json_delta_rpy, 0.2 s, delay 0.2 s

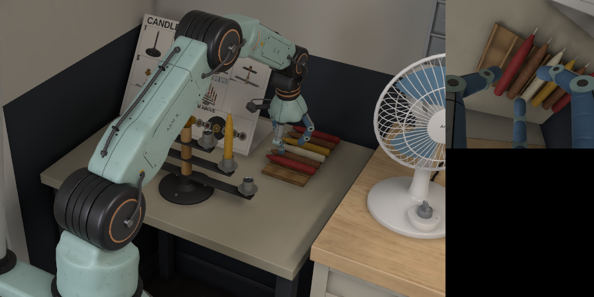R 627 -73 83, 15 0 -99, 99 -1 15, 51, tips 0 -34 147, 29 16 147, -29 17 146. Base. Camera -771 -627 1039, 74 39 -55, 48 -88 2

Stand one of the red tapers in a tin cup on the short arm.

{"arm": {"position": {"x": -1.2, "y": -0.9, "z": -18.9}}}
